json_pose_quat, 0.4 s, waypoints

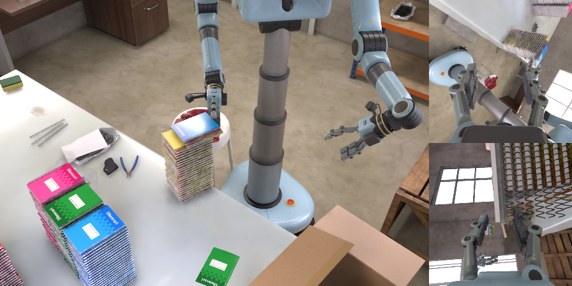R 306 -278 1027, 99 -12 -6, -6 1 -100, 44. L 533 69 1088, -24 -70 -67, -13 -66 74, 76. Camera 1495 -399 2036, -73 8 -68, 11 99 -1
{"right": {"position": [0.306, -0.278, 1.027], "rotation": [0.454, -0.483, 0.545, -0.513], "gripper": 0.044}, "left": {"position": [0.533, 0.069, 1.088], "rotation": [0.397, 0.907, -0.111, -0.086], "gripper": 0.076}}

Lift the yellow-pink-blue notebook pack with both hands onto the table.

{"right": {"position": [0.312, -0.281, 1.027], "rotation": [0.454, -0.483, 0.546, -0.513]}, "left": {"position": [0.521, 0.056, 1.083], "rotation": [0.428, 0.891, -0.116, -0.097]}}
